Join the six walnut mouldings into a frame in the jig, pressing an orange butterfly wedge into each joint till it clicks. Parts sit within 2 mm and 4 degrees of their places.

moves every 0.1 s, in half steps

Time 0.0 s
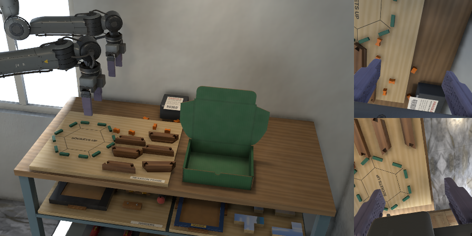C534 R434695553500600500486500401094e350644517 L440702643500600500515500599094e351649629

hold
B502499501
B508497504
B517493509
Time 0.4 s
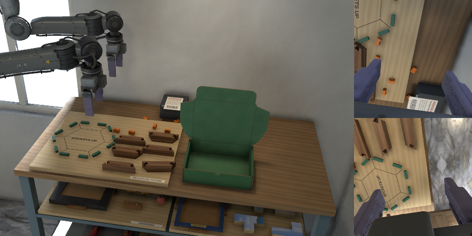C534 R435695553500600500487500401094e352644517 L441702643500600500514500599094e352649628

B526489513
B533486516
B540484520
B546482524
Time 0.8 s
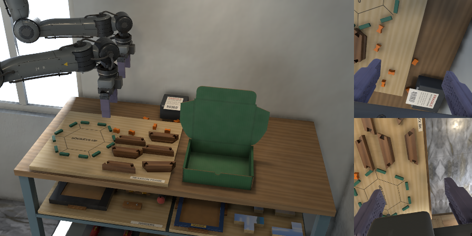C534 R451695551500600500492500400094e368644511 L452702641500600500508500600094e362649622

B552480526
B556478528
B560477530
B562476531
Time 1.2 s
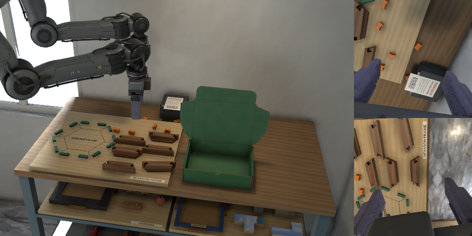C534 R472695549500600500500500400094e395644503 L466702639500600500501500600094e380649613

B563475532
B563475532
B562476531
B560477530
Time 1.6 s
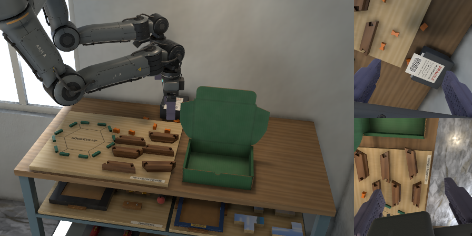C534 R503695551500600500511500401094e428644496 L488702639500600500490500599094e402649605

B557478529
B552480526
B546482523
B540484521
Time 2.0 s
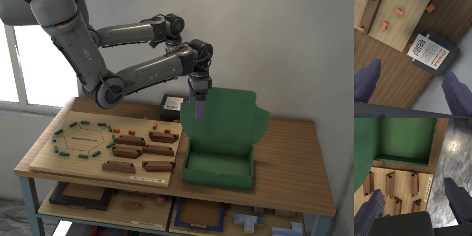C534 R525695554500600500519500402094e456644493 L503702641500600500482500598094e420649599

B533486517
B526489513
B518493509
B510496505
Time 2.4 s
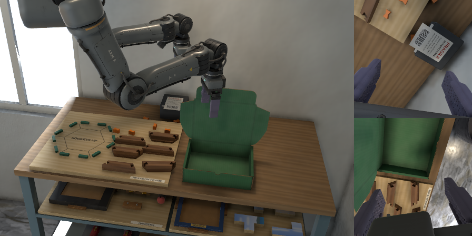C534 R536695556500600500522500402094e470644493 L509702642500600500478500598094e430649597

hold
hold
hold
hold
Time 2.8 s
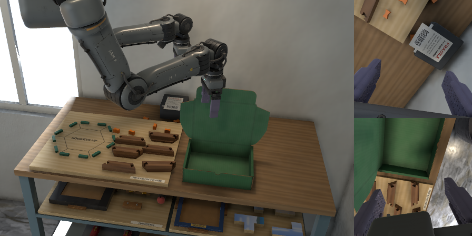C534 R535695556500600500522500403094e471644493 L509702642500600500478500598094e431649597

hold
R500504500 L500504500
R500514500e500514500 L500516500e500514500
R500526500e500530500 L500526500e500530500
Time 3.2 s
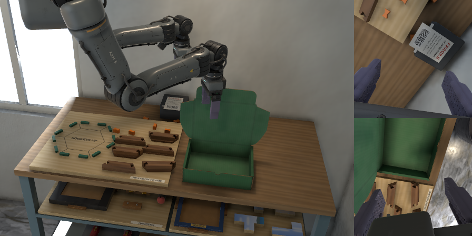C534 R536697556500600500522500403094e471645493 L509705642500600500478500598094e431650597

R498528499e500532500 L498528499e500532500
R500516500e500518500 L500516500e500518500
hold
hold
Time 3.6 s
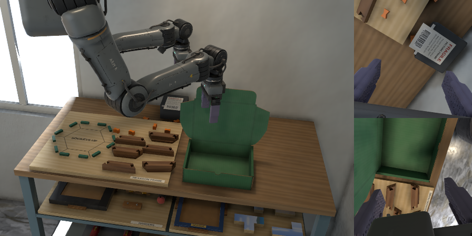C534 R536700556500600500522500403094e471649493 L509707642500600500478500598094e431655597

hold
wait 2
L497502501
L493510500504502501500
L482526497512504501500
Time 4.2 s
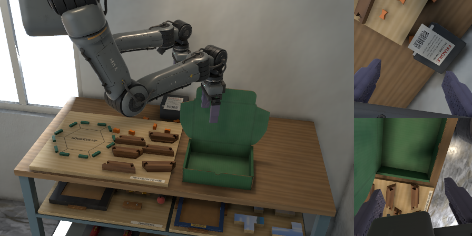C534 R536700556500600500522500403094e471649493 L508709642500600503479497598094e430655597

L470542491518508503500
L458556480520512502500
L446568462519518501500e410498520
L430578439514522497500e399490522
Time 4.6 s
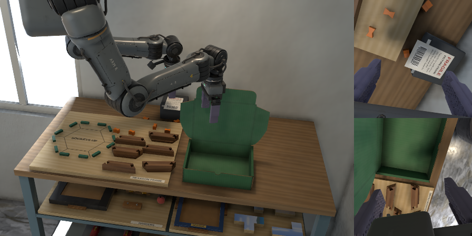C534 R536700556500600500522500403094e471649493 L498722636499599517490483598094e415655601

L413584415505524496500e395482522
L397584392494524498500e398474521
L384578380487522501500e405470521
L376564380482518502500e416468519
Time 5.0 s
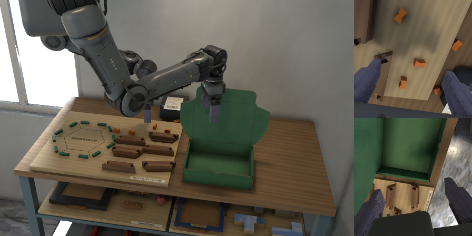C534 R535700556500600500522500403094e471649493 L474740612503599513507487599094e393650607

L381548388478514504500e429468514
L402532410479510505500e450474509
L433518442487506505500e468482504
L468506473493504503500
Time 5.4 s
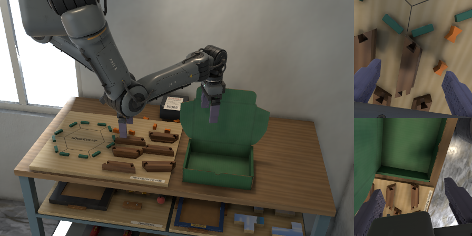C534 R535700556500600500522500403094e471649493 L455746595500600501514499599094e381644610

hold
hold
hold
L500502500500500500460
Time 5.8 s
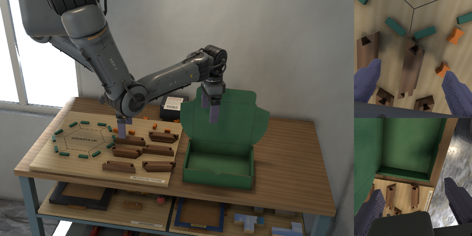C534 R535700556500600500522500403094e471649493 L455746594500600500514500599094e380644610

L503500499
L508500498
L515502496
L519508494
